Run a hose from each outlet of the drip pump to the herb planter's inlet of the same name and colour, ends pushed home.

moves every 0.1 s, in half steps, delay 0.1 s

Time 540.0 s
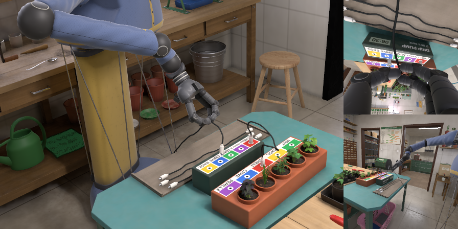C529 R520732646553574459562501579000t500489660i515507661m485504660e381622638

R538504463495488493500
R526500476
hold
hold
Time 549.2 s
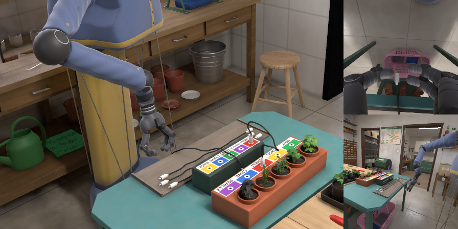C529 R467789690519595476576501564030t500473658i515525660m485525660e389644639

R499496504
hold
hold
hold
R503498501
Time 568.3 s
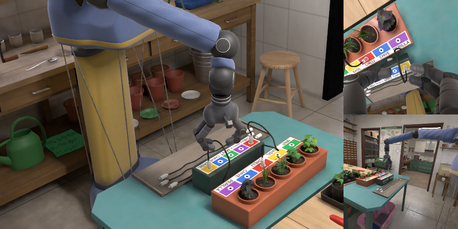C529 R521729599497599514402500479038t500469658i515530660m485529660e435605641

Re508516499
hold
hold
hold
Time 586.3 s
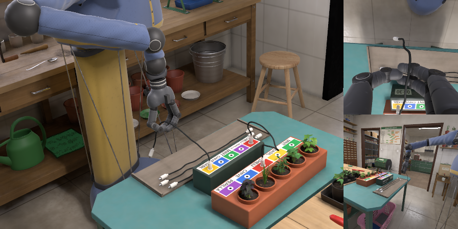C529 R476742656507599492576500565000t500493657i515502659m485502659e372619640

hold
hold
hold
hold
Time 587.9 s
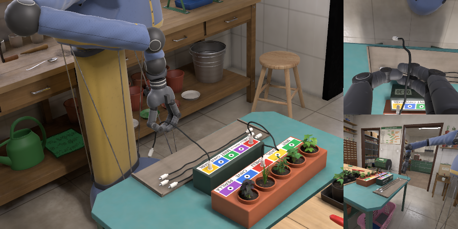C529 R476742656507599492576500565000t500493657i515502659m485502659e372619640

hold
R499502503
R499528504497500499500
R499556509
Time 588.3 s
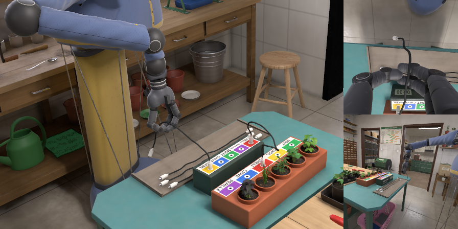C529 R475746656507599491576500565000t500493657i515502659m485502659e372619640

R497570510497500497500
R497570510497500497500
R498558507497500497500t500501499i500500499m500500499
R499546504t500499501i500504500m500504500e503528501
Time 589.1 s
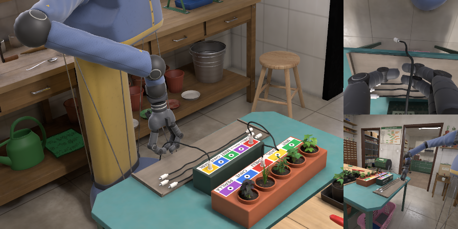C529 R475768657508599490576500564004t500486659i515513660m485512660e378629639

R499518503t500489500i500516499m500511500
Rt500491500i500515499m500510500
R499496503i500513499m500508500
hold
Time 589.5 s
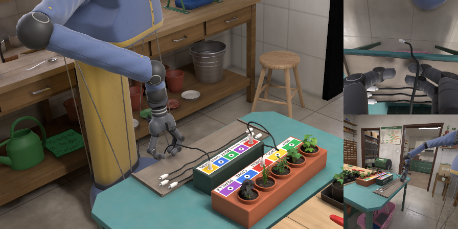C529 R475771657509599489576500565029t500475659i515530659m485523660e379630639

Rt500499500i500503500
R498496505i500499500
R489486517i500497501
R478476529t500499500m500501500
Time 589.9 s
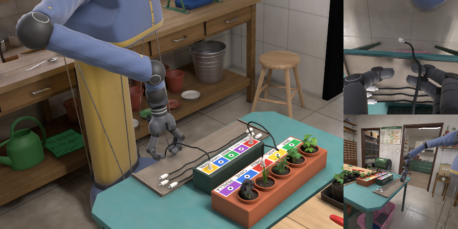C529 R474770658508599489576500565031t500474659i515531659m485524660e378630639

R469474539497500499500i500496501
R462478543494500496500i500496500
R454494555490500491500i500496500
R446512564485500488500e444516516
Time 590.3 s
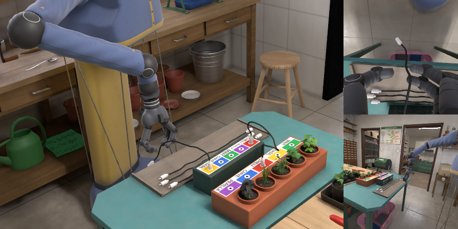C529 R466767667512598485576500565030t500473659i515527660m485525660e368630641

R445528566482500485500e445520517
R449538560484500484500e447522519
R461554546487500488500
R476568528488500489500
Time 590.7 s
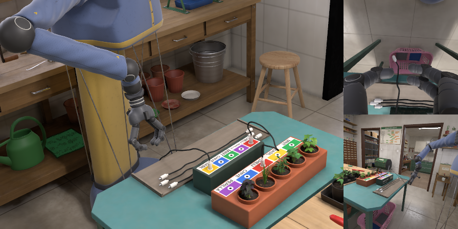C529 R456776679521594474576500564030t500473659i515526660m485525660e361635644

R489576510491500493500
R496580501496498495500
R501580497498498494500e528530496
R503572497496500495500e532532495
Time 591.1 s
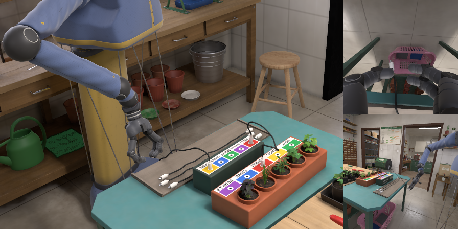C529 R455795680525592469576501564030t500473659i515526660m485525660e367643643

R504544499
hold
hold
hold
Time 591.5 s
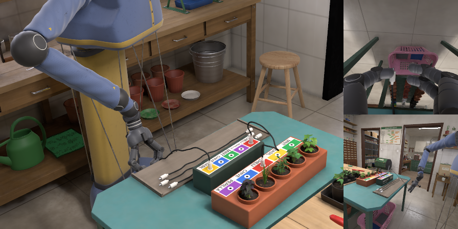C529 R455799680526591468577501564030t500473659i515526660m485525660e370646642

hold
R500498500
hold
hold
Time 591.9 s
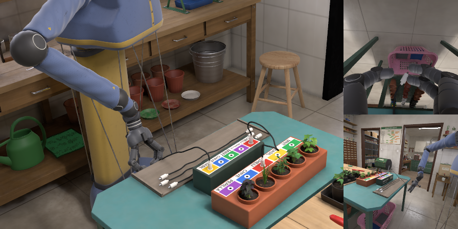C529 R455799679526591469576500564030t500473659i515526660m485525660e369646642

hold
hold
hold
hold
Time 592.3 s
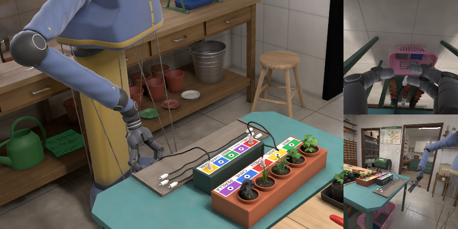C529 R455799679526591469576500564030t500473659i515526660m485525660e369646642

hold
hold
hold
hold
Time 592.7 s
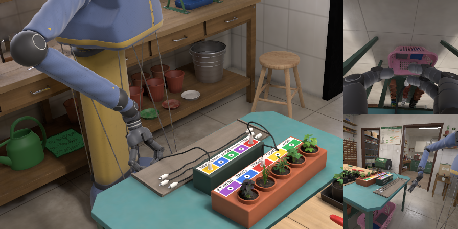C529 R455799679526591469576500564030t500473659i515526660m485525660e369646642

hold
hold
hold
hold
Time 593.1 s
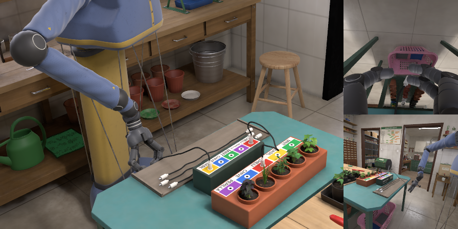C529 R455799679526591469576500564030t500473659i515526660m485525660e369646642

hold
hold
hold
hold
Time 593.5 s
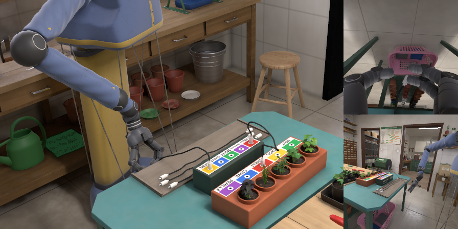C529 R455799679526591469576500564030t500473659i515526660m485525660e369646642

hold
hold
hold
hold
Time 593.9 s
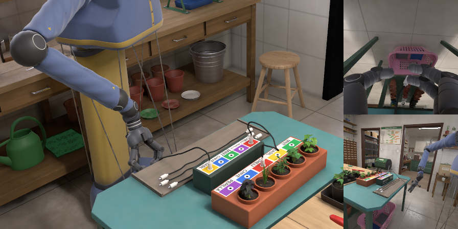C529 R455799679526591469576500564030t500473659i515526660m485525660e369646642

hold
hold
hold
hold
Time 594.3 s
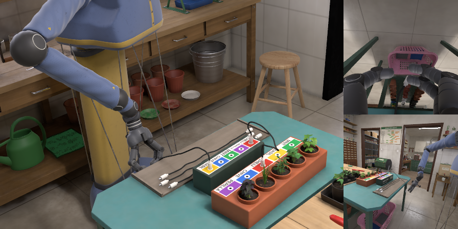C529 R455799679526591469576500564030t500473659i515526660m485525660e369646642

hold
hold
hold
R507500502502504487500
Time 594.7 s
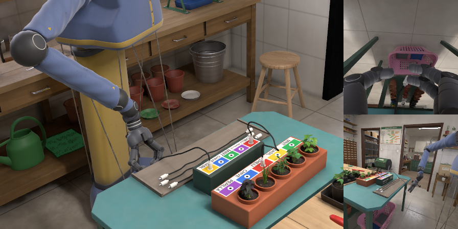C529 R456799679527591469577499564030t500473659i515526660m485525660e369646642

R513502502503508471500
R513504500503510465500
R513502495501512461500
R516504497501512460500
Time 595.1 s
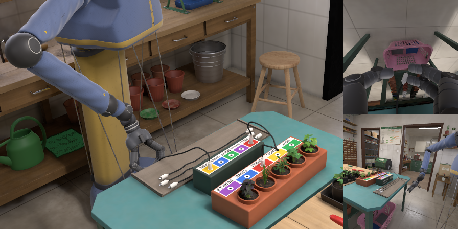C529 R460800679546583468579479557030t500473659i515526660m485525660e363649645

R516504498501512460500
R516504497501512460500e519552506
R514504497502512459500e530558506
R511502500501510468500e524550507
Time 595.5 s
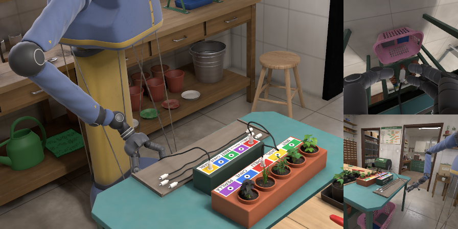C529 R463801678562570465576458550030t500473659i515526660m485525660e367659646

hold
R499498503
hold
hold
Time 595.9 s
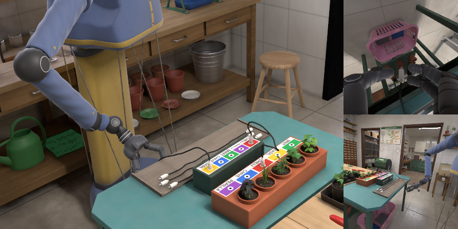C529 R464802678566566464574453549030t500473659i515526660m485525660e368663647

hold
hold
R501498502
hold
R501498502
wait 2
R509492488502498499500e481484500
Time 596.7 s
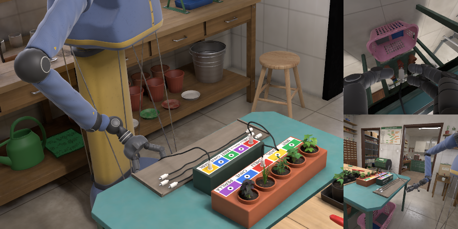C529 R464802678566566464574453549030t500473659i515526660m485525660e368663647

R516488473506498498500e459472504
R516486467508498497500e451470507
R514486467508496499500e458470506
R510488480
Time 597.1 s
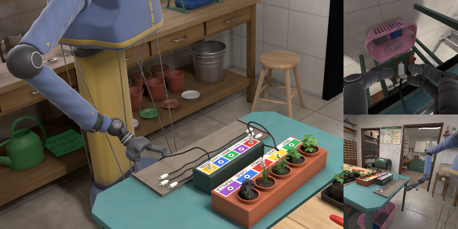C529 R468800670567567468572450548030t500473659i515526660m485525660e360658648

R504494494
hold
hold
R497496503497502497500
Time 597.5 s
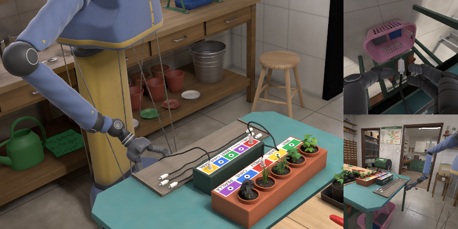C529 R468800670567567469572450548030t500473659i515526660m485525660e359657648

R498496505494504496500t500504500i500496500m500495500e499518504
R498496505i500495500
R497498503497502499500t500504500i500495500m500495500
Rt500504500i500495500m500494500
